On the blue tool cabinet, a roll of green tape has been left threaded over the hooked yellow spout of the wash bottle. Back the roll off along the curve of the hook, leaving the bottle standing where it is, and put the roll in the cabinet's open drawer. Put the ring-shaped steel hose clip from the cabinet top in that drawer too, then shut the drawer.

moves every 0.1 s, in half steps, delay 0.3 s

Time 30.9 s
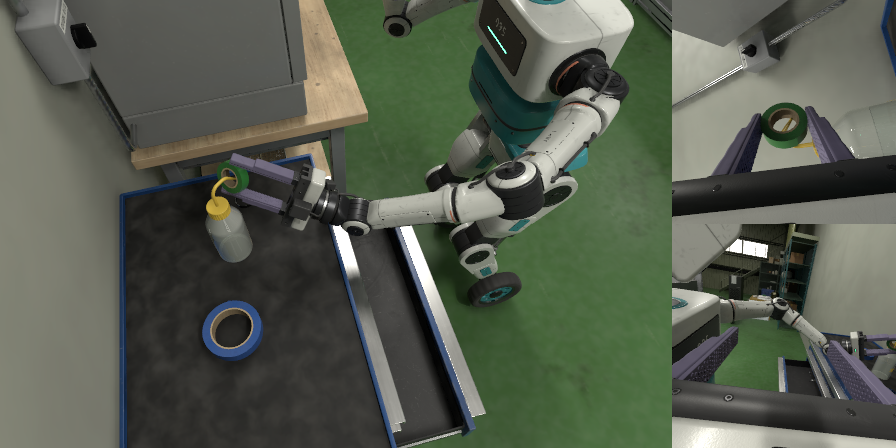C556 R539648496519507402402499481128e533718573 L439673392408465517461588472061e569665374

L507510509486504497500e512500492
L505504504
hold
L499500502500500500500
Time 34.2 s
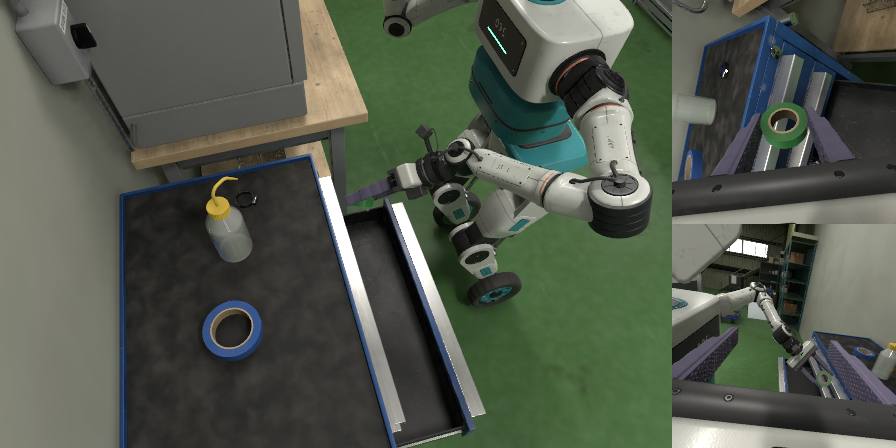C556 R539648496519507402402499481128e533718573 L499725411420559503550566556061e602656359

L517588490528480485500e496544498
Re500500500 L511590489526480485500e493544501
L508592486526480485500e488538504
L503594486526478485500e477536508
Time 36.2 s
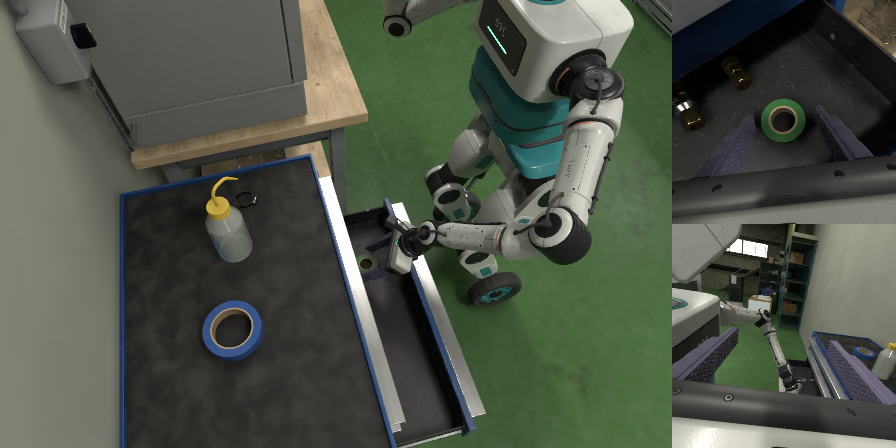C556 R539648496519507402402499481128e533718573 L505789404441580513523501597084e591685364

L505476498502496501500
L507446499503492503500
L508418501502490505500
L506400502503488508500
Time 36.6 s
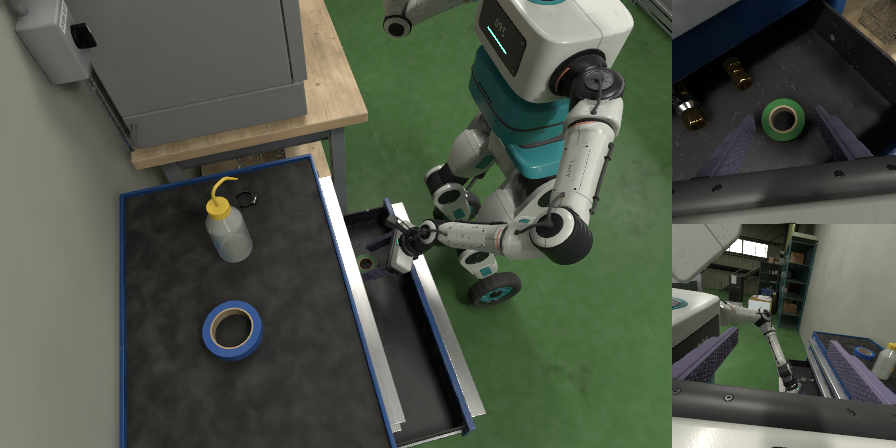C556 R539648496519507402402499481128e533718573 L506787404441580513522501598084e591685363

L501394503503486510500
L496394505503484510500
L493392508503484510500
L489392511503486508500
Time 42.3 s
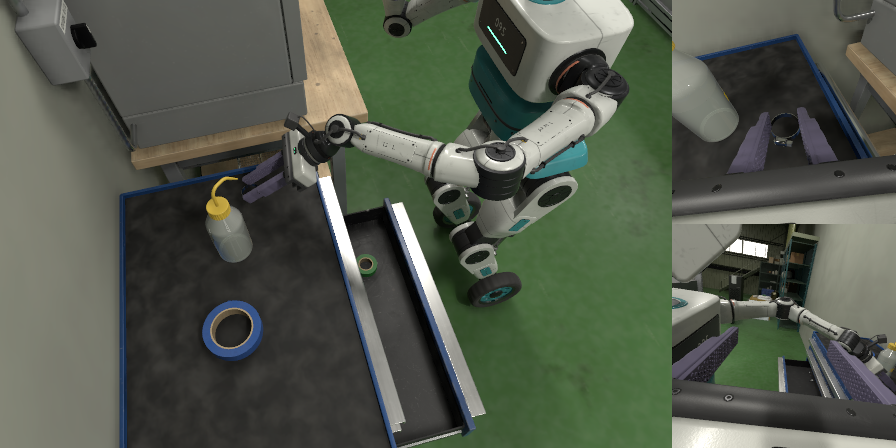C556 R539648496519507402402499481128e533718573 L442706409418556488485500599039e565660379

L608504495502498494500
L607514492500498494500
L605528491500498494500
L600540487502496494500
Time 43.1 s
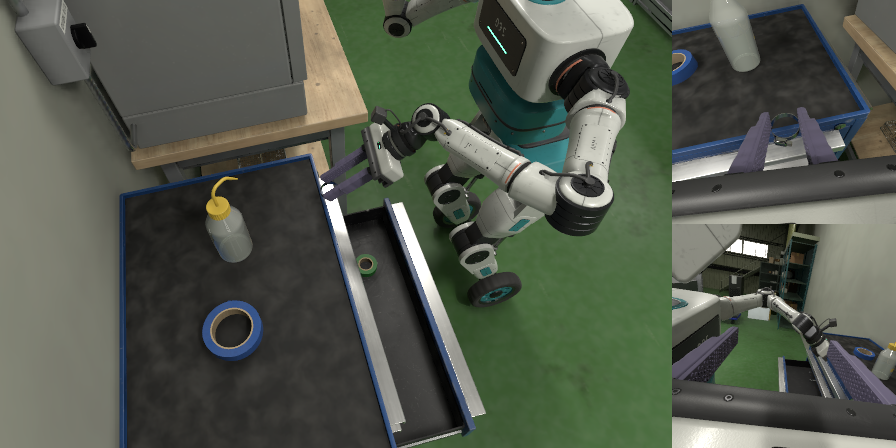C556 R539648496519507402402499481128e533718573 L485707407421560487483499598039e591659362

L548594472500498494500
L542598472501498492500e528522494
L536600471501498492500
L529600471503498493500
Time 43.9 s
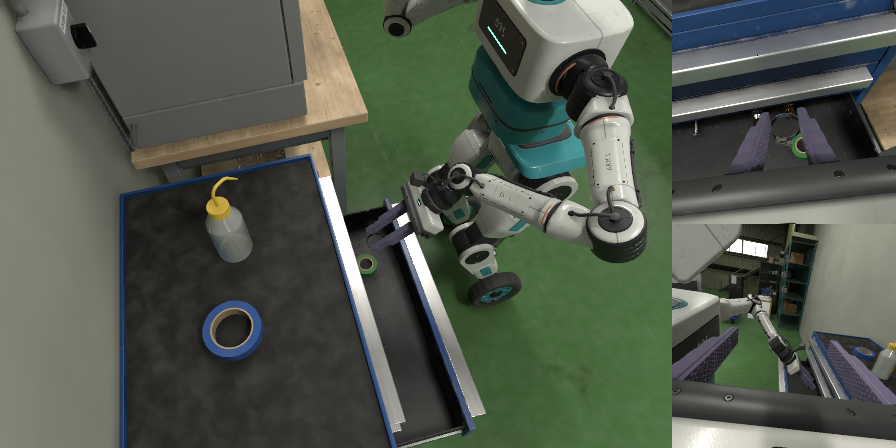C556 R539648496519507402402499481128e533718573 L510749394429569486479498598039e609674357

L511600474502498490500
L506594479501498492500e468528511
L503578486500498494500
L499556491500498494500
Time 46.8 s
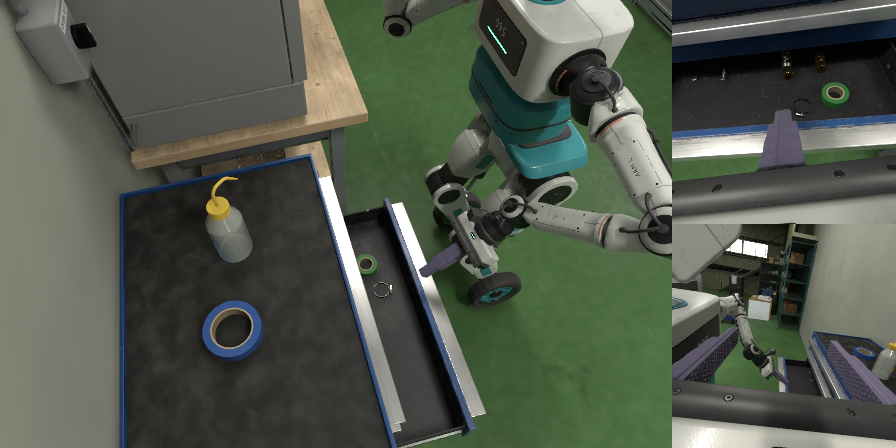C556 R539648496519507402402499481128e533718573 L542763383428565476468500595000e633674358

L522554494500496500500
L509536495
L502516496
L501504498498500499500
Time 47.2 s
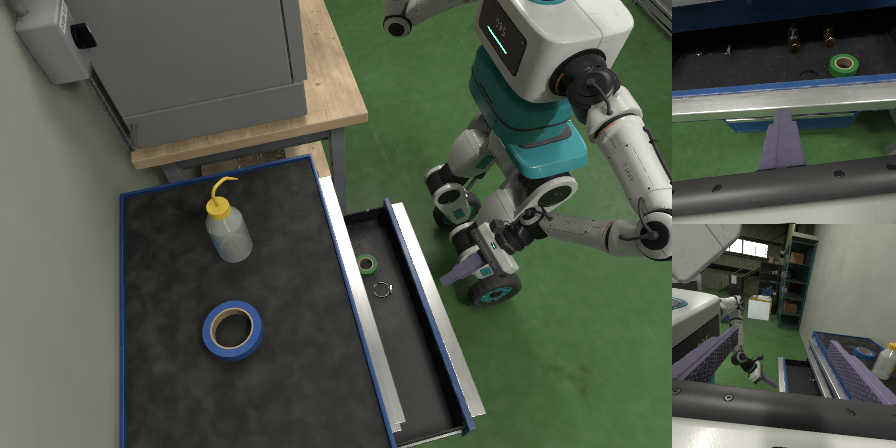C556 R539648496519507402402499481128e533718573 L554775382427564474466500594000e633676358

hold
hold
L492500499
L483500495
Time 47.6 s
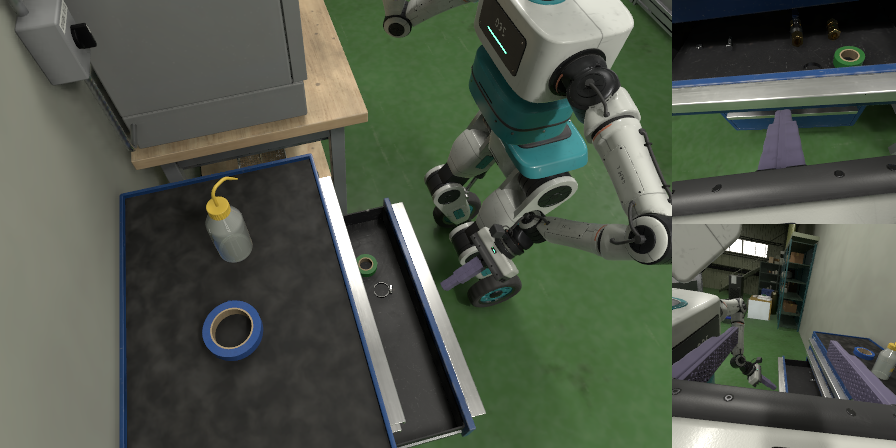C556 R539648496519507402402499481128e533718573 L555778381428564473465500594000e630679358

L463500491
L443500485
L426500480
L414500478
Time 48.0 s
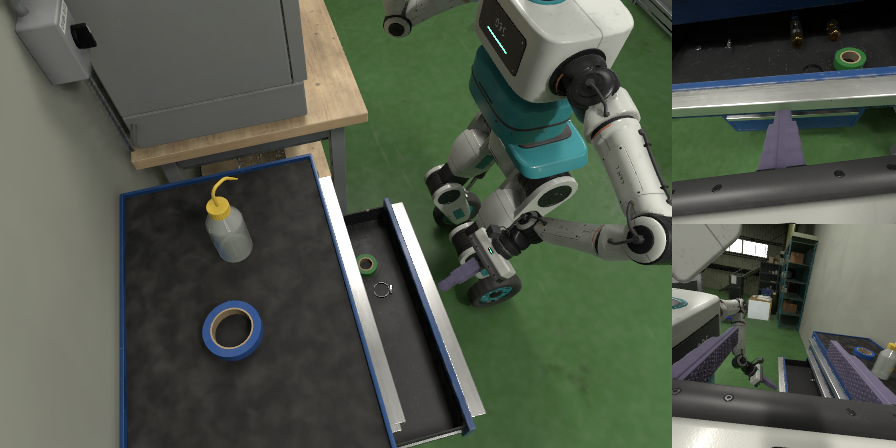C556 R539648496519507402402499481128e533718573 L552778381428564473465500594000e629679358

L414500478
L418498479
L418498479
L416498479
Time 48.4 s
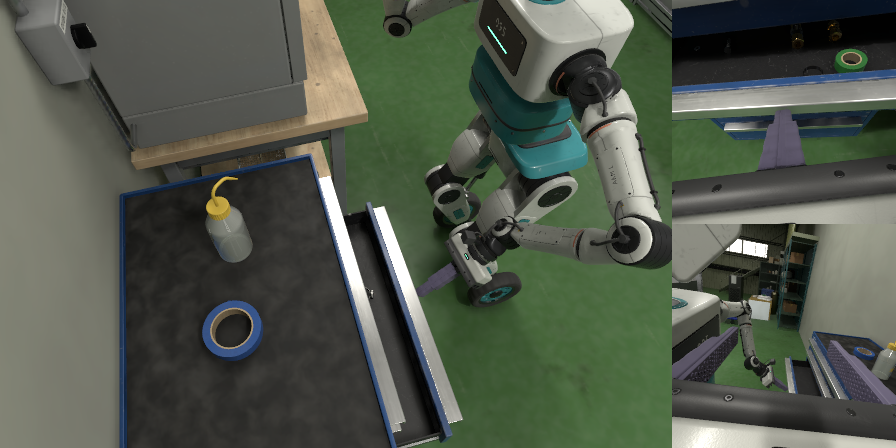C556 R539648496519507402402499481128e533718573 L536778377428564473465500594000e623681357

L418498479
L424498480
L437498485
L449498488
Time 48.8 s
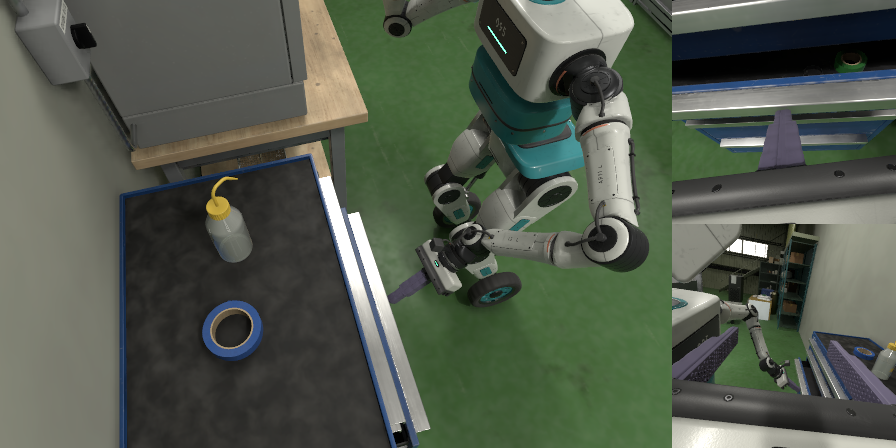C556 R539648496519507402402499481128e533718573 L516778371428564473465500594000e610684358

L463500491
L473500493
L487500495
L494500498
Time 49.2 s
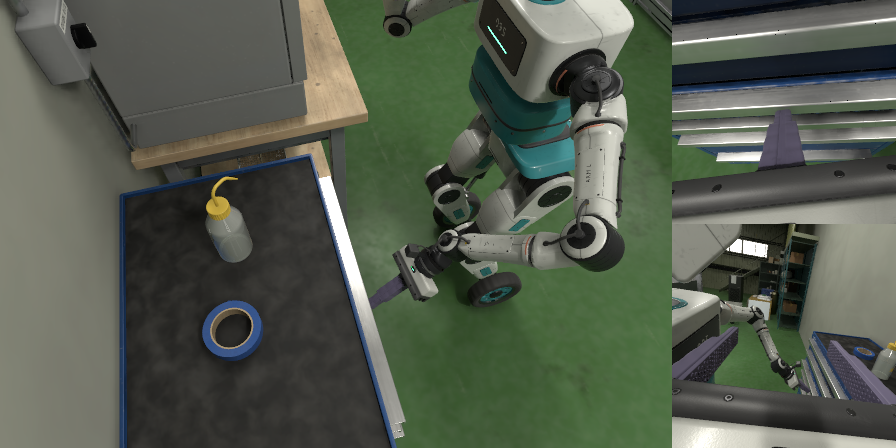C556 R539648496519507402402499481128e533718573 L505778369428564473465500594000e604685360

L494500498
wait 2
L504494502
L516486504500500500540
L541478510500500500540
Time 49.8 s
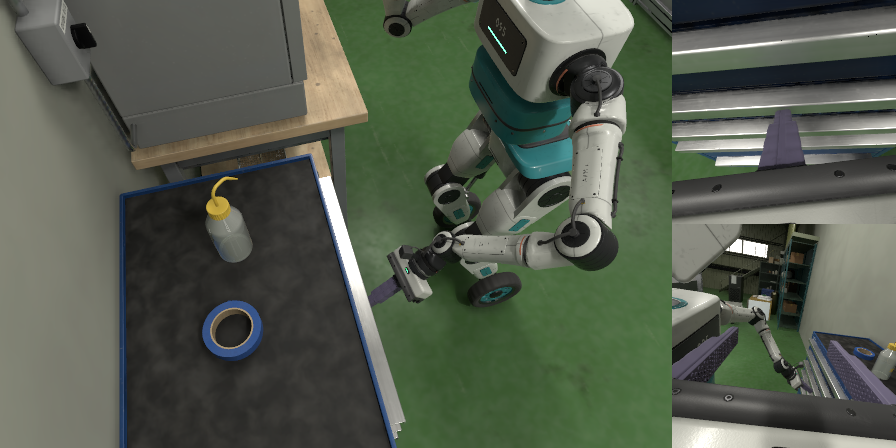C556 R539648496519507402402499481128e533718573 L503778368428564473465500594000e602686360

L559470513500500500540
L567466517500500500540
L567462517500500500540
L567464517500500500540
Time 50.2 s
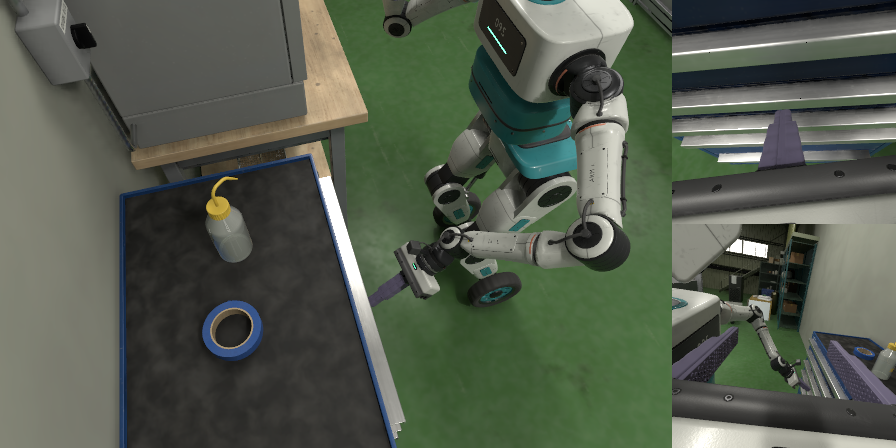C556 R539648496519507402402499481128e533718573 L511773370428564473465500594016e609683358

L560468516500500500540
L545476512500500500540
L527484507500500500531
L514494503
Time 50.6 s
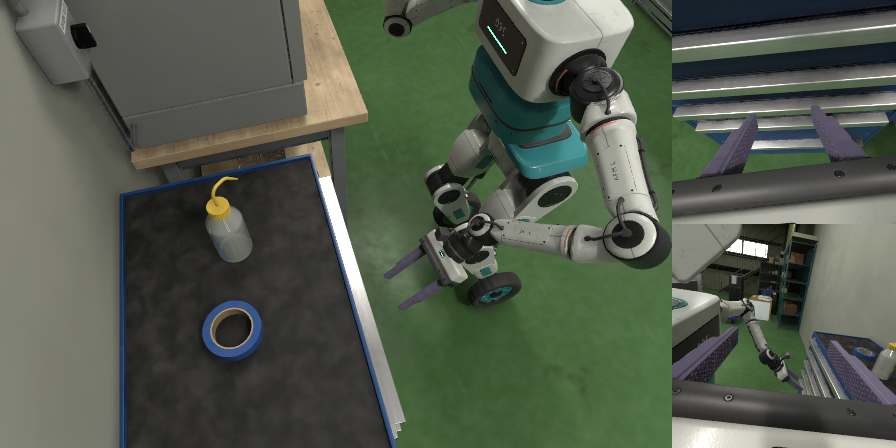C556 R539648496519507402402499481128e533718573 L525765374428564473465500594097e623677357

hold
hold
hold
hold
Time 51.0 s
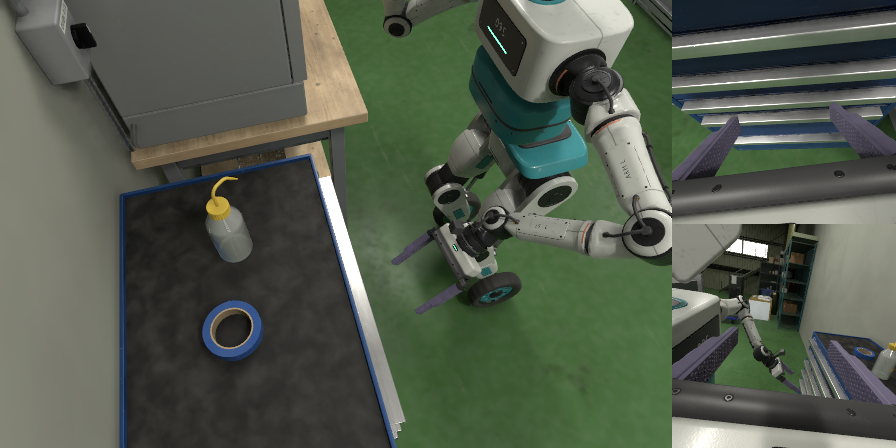C556 R539648496519507402402499481128e533718573 L529763375428564473465500594128e626676357

hold
hold
hold
hold
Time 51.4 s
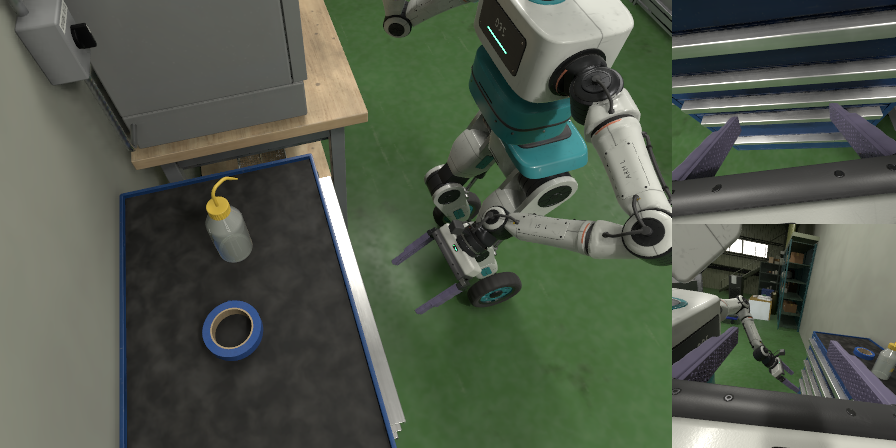C556 R539648496519507402402499481128e533718573 L529763375428564473465500594128e626676357

hold
hold
hold
hold
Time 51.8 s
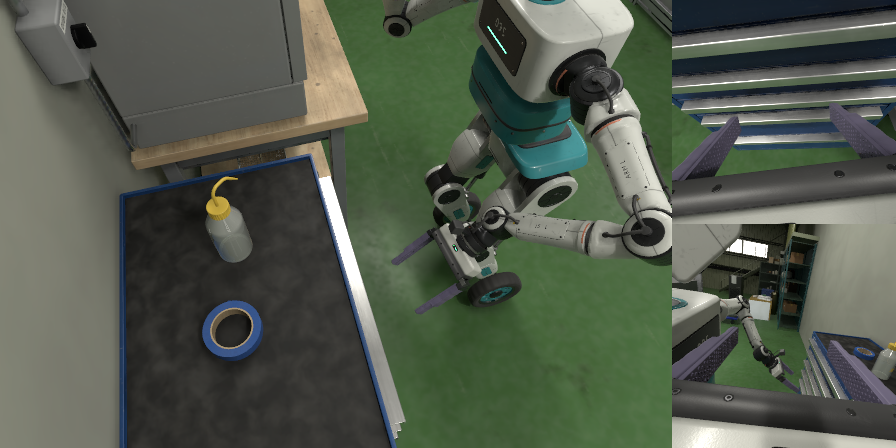C556 R539648496519507402402499481128e533718573 L529763375428564473465500594128e626676357

done
